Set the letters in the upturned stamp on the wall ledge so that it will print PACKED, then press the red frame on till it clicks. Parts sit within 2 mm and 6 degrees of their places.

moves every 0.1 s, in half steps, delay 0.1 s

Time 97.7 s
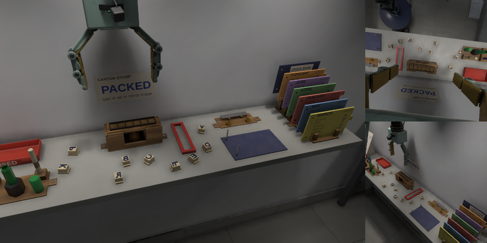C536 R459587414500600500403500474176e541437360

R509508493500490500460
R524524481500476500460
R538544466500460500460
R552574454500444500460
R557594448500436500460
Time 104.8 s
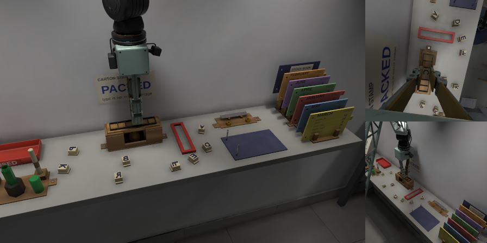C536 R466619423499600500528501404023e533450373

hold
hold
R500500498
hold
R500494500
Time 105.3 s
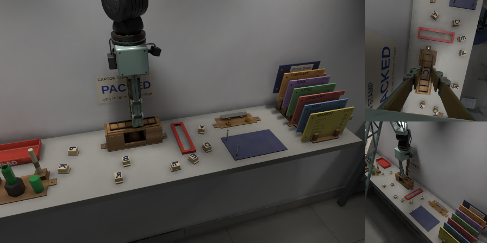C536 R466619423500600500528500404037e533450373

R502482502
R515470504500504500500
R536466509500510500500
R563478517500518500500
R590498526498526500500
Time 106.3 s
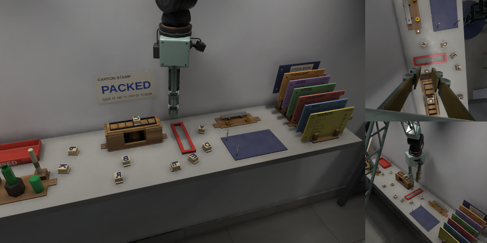C536 R499616432498600500496500400037e551440379

R603538528499528496500
R580550521501522496500
R548560513501514496500
R521556507501506496500
R508540503
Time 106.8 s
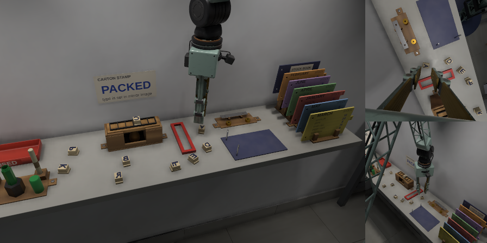C536 R519630438499600499476499403037e558444390

R502518500
hold
hold
hold
hold
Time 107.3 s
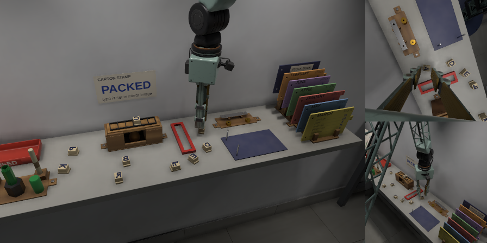C536 R520632438500600500477500403037e557445391

hold
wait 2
R498512500500498500500
R500522498500496500500
R500530498
R500526500
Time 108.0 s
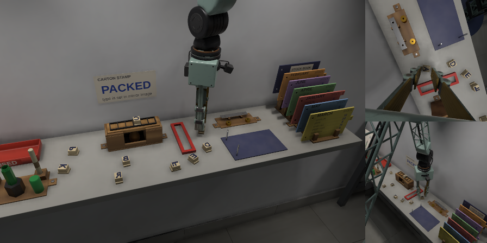C536 R519635437500600500478500402037e556447392

R500518500
R500508500500500500463
hold
hold
hold
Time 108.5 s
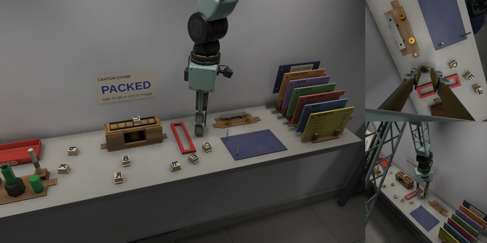C536 R519638437500600500478500402024e554449394

hold
hold
R500498500
R500488500
R498474500500504500500
R488446498500520500500
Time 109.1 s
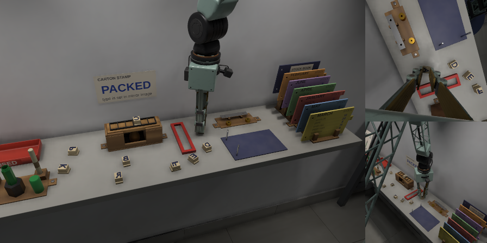C536 R519637437500600500478500402023e554449394

R477424493500536500500
R466428491502554498500
R460450487502564498500
R454470488502570498500
R454478488500572500500
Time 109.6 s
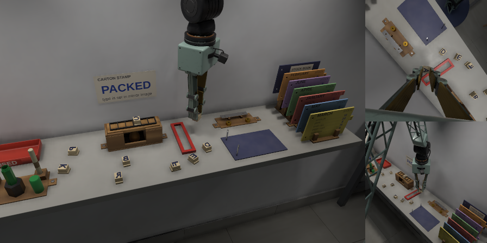C536 R512621435501600502440502420023e556440382

R454484488502572500500
R454488488502572502500
R454486486504574501500
R454486488504574501500
R454486488502572502500
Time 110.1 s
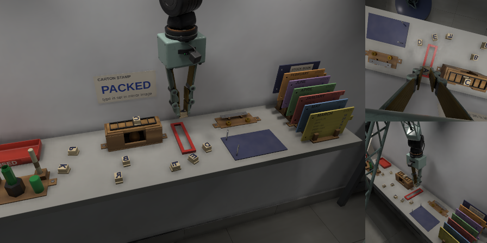C536 R500617432503600503403504475023e550440378

R456486488503572504500
R454486488505572503500
R456486488505572503500
R454486488505574503500
R454486488505574503500
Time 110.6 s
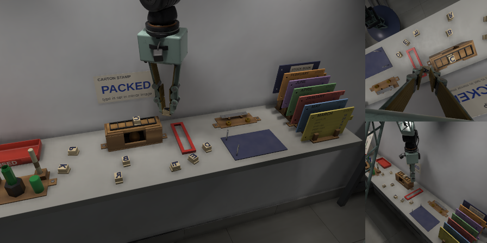C536 R489613429504600504406502533023e546441374

R452486487505576503500
R452486487505576503500
R454484488506576503500
R460486489506564503500
R467492493505550503500
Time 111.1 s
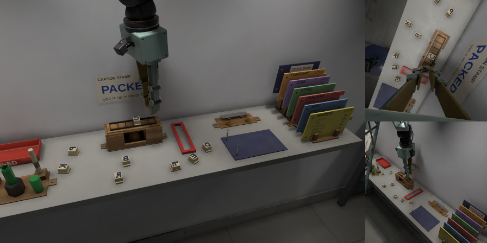C536 R476609426506600506454497589023e539443369

R481504495503530504500
R494518499500514502500
R500526502
R500524502
R500514500
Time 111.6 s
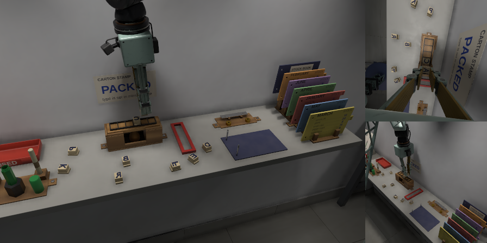C536 R473611425506600507472495596023e536445370

hold
hold
hold
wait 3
R500508500
R502518500
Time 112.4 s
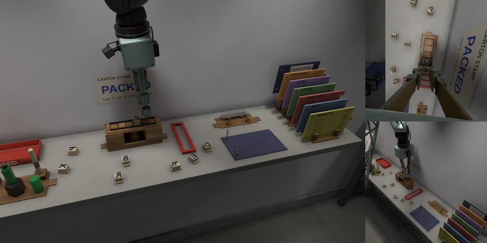C536 R473613425506600507472495596023e536446370

R500522500
R500520500
R500514500
R500510498
R499504496
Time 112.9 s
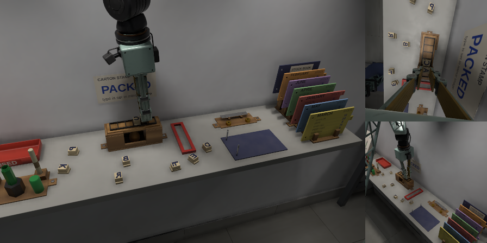C536 R473618425506600507472495596023e534448372

R497504492
R495504491
R495504493
R497504496495500505500
R502506500491500507500
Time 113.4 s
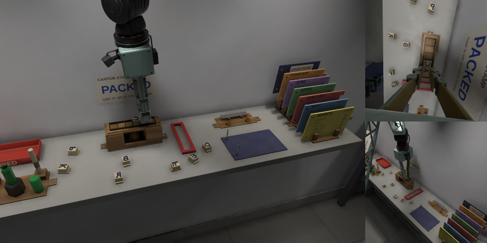C536 R472618424506600508472495596023e533448371

R503508504489500510500
R503506504491500507500
hold
R500502500
hold
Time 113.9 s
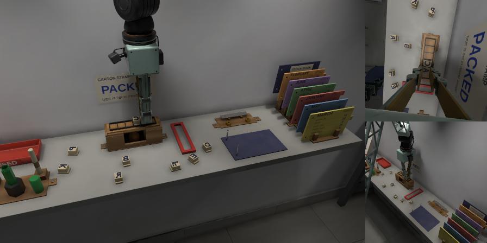C536 R473619425500600500472500596023e536448375

hold
R500500500498500500514
hold
hold
hold
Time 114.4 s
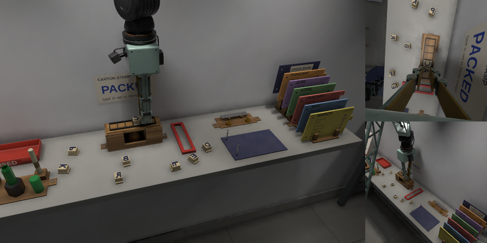C536 R473619425500600500472500596026e536448375

R500500500
hold
R498494500
R498480498
R485468494500490500500
R462462487500474500500
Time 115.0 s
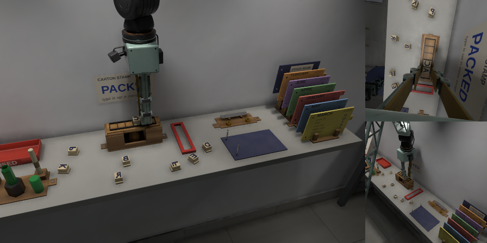C536 R473618425500600500472500596037e537448375

R429472480500454500500
R403486473500436498500
R388498467500424498500
R380504466500420500500
R380506464500420502500
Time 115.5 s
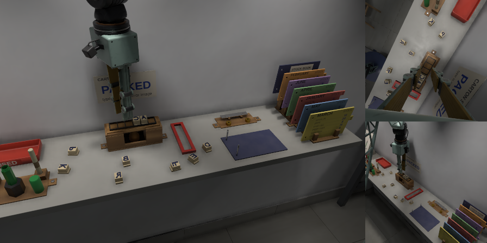C536 R451612418501600500428501569037e525454368

R380514464501420504500
R382536466501422504500
R391558469501428504500
R412578476499442504500
R443582484499462504500
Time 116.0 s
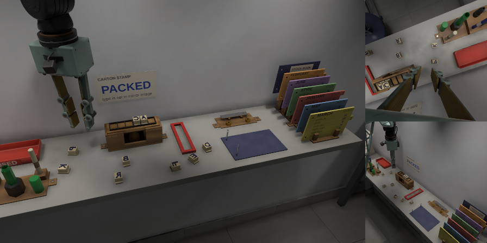C536 R424618410502600500401502514037e510468365

R473564494501482506500
R492540499501494506500
R500518500
hold
hold
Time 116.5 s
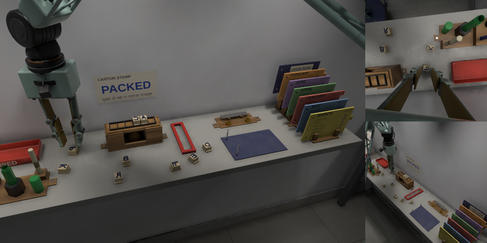C536 R416631408501600500400501496037e502479365

hold
hold
hold
hold
hold
R500512502
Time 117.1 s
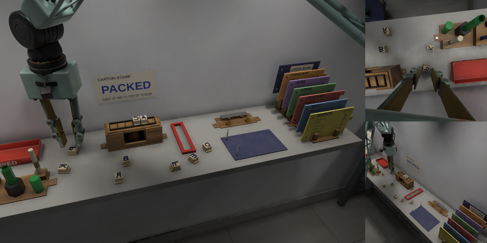C536 R416632408500600500400500496037e502478365

R500522502
R500530500500502500500
R500526500
R500518500
R500508500500500502463
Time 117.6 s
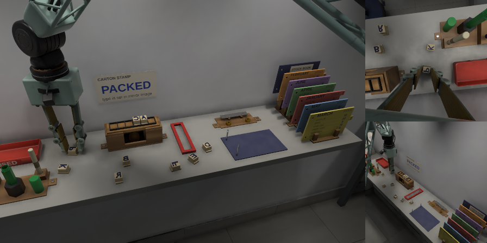C536 R416637408500600500400500497037e501481366

hold
hold
hold
R500502500
hold
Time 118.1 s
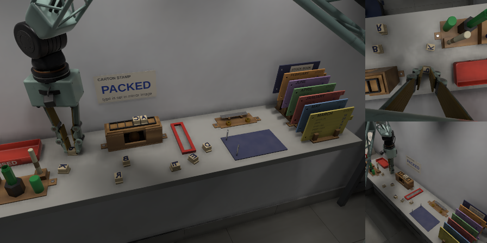C536 R416638408499600500400499497023e501481366

R500500500
R500492500
R504478501500502498500
R519450505502510498500
R538426513502524498500
R567408519502540498500
R588408526502552498500
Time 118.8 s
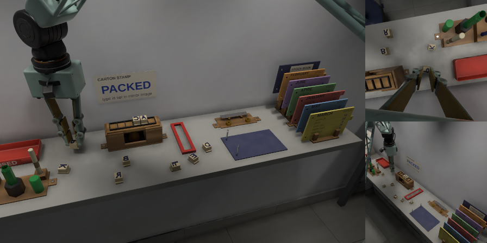C536 R422626409499600501400499509023e509469365

R601426530501560496500
R605450532501564494500
R605472532501564494500
R607482531503564494500
R607488531505564495500
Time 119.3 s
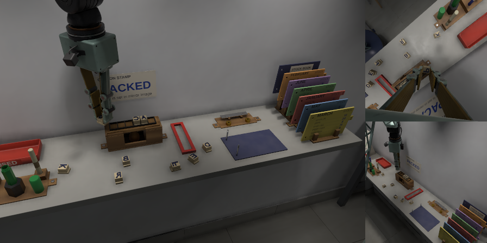C536 R445612416500600503416499555023e524454366

R605490532505564495500
R603488530505564495500
R597488529505558495500
R574492522503544495500
R551498515503530495500
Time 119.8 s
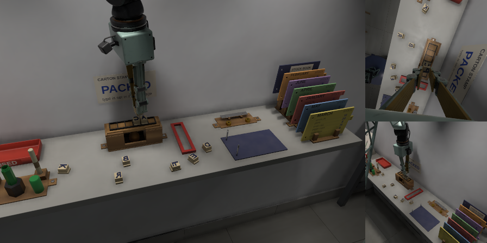C536 R474608425503600506462496592023e540442369

R523512509501516496500
R509524505
R503528504
R500520502
R500510500
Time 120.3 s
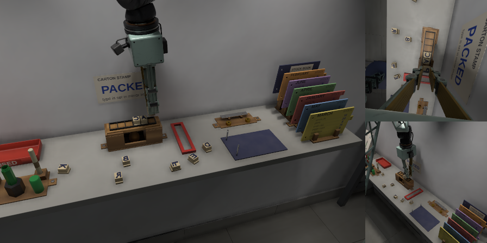C536 R479612427506600506472496596023e539444371

hold
hold
hold
hold
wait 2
R502508500
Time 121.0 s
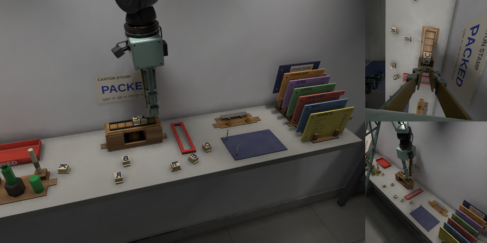C536 R479613427506600506471495596023e539444371

R502516500
R500522502
R500520502
R500514500
R500508498502500502500
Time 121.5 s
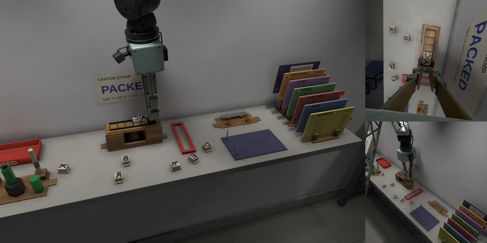C536 R479618427506600506471496596023e537446373

R497506494
R495506493
R495506493
R495506493
R497504496496500503500
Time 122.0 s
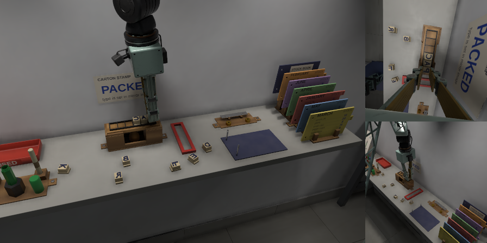C536 R478618426506600508472494596023e536446372

R500506500491500507500
R503508504487500510500
R503506504489500508500
R500504502
R500504500500500500500
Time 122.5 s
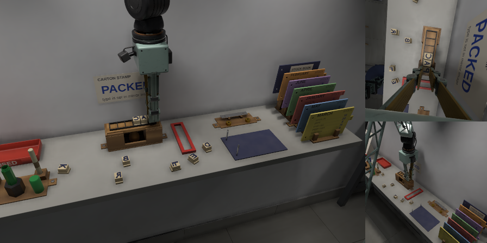C536 R479619426500600500472500596023e539446376

hold
hold
R498504500498500498514
hold
hold
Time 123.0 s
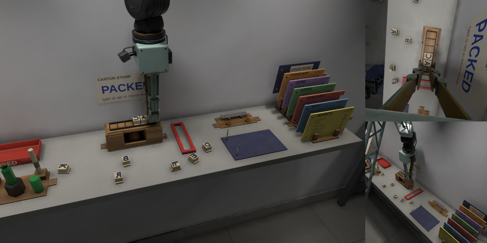C536 R479619426500600500472500596024e540447376

hold
R500496498
R500486498
R495472497500496500500
R478462485500486502500
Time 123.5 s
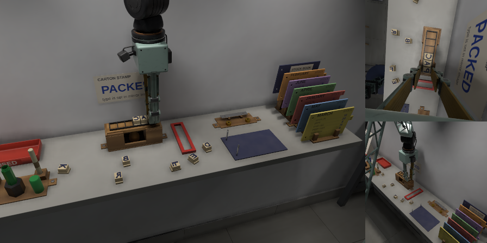C536 R479618426500600500471500596037e540446376

R455464468501472504494
R428478449501456504500
R411494438501444506500
R400502431503438508500
R399500429503436510500
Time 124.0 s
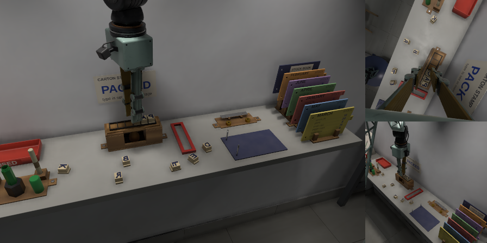C536 R463612415496600500440498580031e536444368

R399500427503434510500
R397502430503436510500
R397510428504436512500
R397520430504436512500
R398546433506440511500
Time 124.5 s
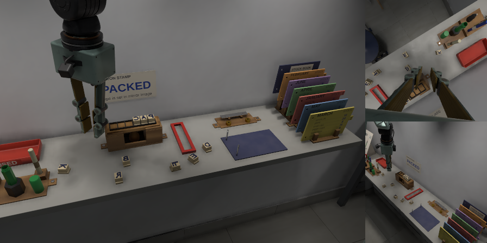C536 R434614395490599500405490528031e521451356

R403566441506446511500
R427578458503462510500
R457572478501478508500
R479550493
R492528499
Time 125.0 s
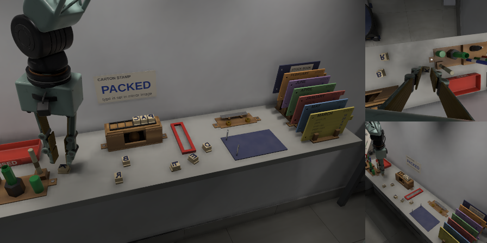C536 R418630385486599500401486498031e508464353

hold
R502502502
hold
hold
hold
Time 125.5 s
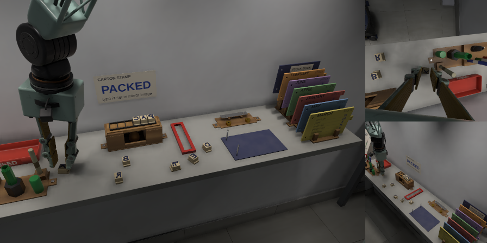C536 R418632385484599500401484499031e508464354

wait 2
R498512500
R496522501500498500500
R494528501
R496524501
R498518498
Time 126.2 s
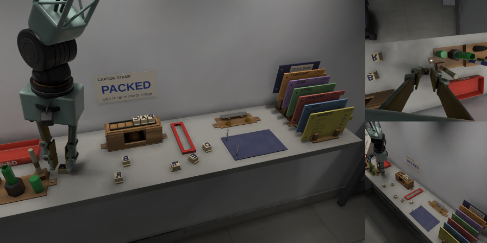C536 R417635385484599499401484498031e506467354

R500510498502500500469
R500500500
hold
hold
hold
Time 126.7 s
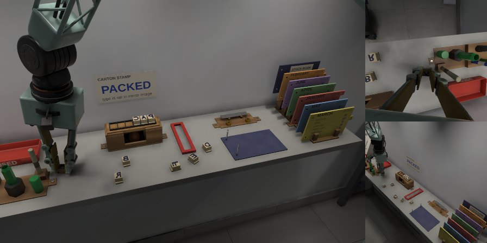C536 R417637385484599500401484498024e505468354

R502492500
R506478503500502500500
R522450513498514500500
R540428527498528498500
R563414544498548498500
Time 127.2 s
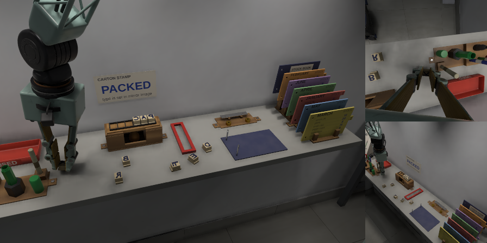C536 R418633386484599501401484502024e508464354

R579418560498564498500
R586440569498574498500
R587464573500578500500
R583482573500578500500
R583484571500578502500
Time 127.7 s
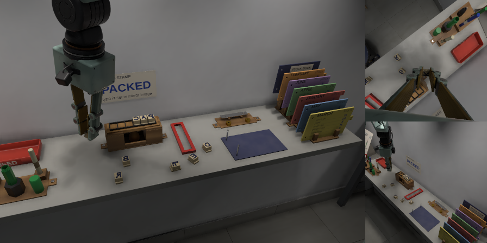C536 R440615403484598508422482560024e527446358

R580484570501576504500
R574486564503570504500
R558490551502554502500
R537496533502538500500
R518498516502520500500
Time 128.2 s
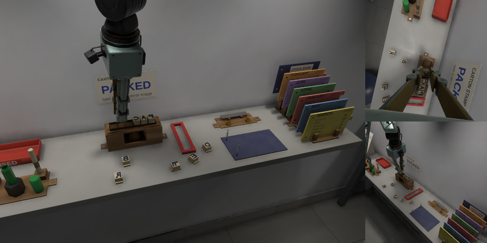C536 R457612418485598516466480592024e536442362

R507502505
R500506502
R498512502
hold
hold
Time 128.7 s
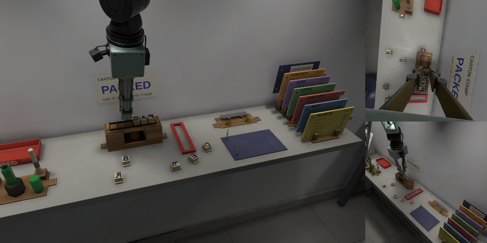C536 R459612420487598518474480594024e536442363

hold
hold
hold
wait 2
R500510500
R500518500
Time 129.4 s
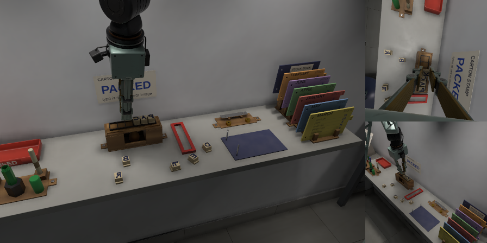C536 R459613420487598518474479594024e536442363

R498522500
R500518500
R500514500
R502510500
R506504497
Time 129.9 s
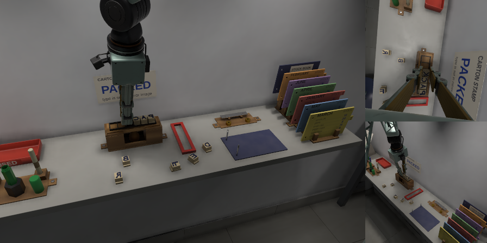C536 R459617420487598518474479594024e533444364

R509504495
R509504495
R506504497500500498500
R502502498497500494500
R500506500496500488500
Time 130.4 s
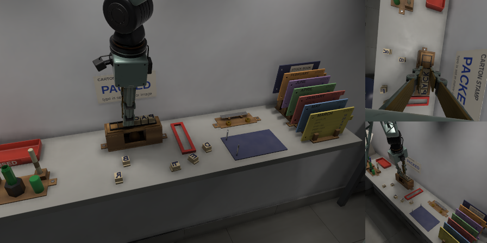C536 R460618419488598518473480594023e533444364

R496508501496500486500
R496508501497500490500
R498504500499500496500
hold
hold
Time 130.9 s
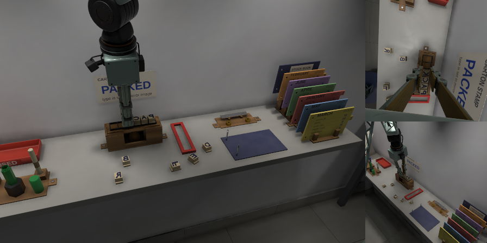C536 R459619420496599515472484595023e530448365

R500502500500500500510
R500502500498500500508
hold
hold
R500498500500500500505
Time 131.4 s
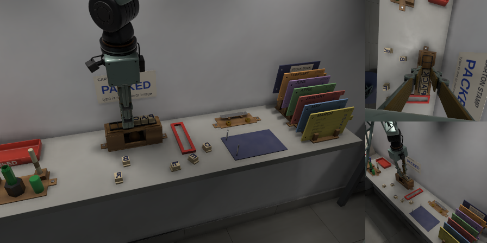C536 R459619420495599515472484595032e530448365

R502488498
R507476495
R524468485500494498500
R547470475497488496500
R574486465493482495500
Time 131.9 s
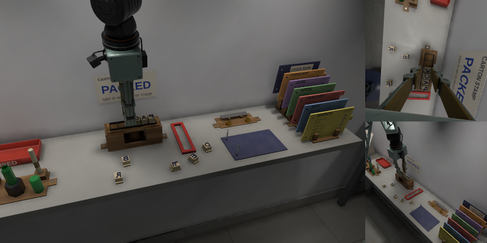C536 R464614417496599515468485594037e535442362

R595504460491476493500
R605516457489474493500
R609516455489472493500
R611516454489472493500
R609520455489472491500
